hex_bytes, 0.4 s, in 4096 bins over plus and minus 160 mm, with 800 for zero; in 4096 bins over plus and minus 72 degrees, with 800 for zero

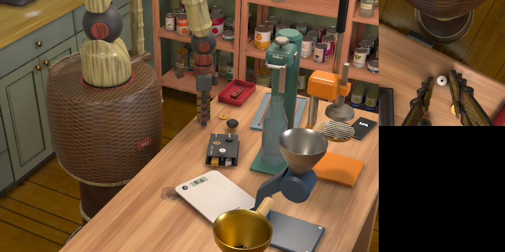R 41 1091 1788, 1 100 -1, 0 1 100, 31. Camera 1116, 0 53 85, 100 1 0

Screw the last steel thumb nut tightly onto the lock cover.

8077FF819800800800C32
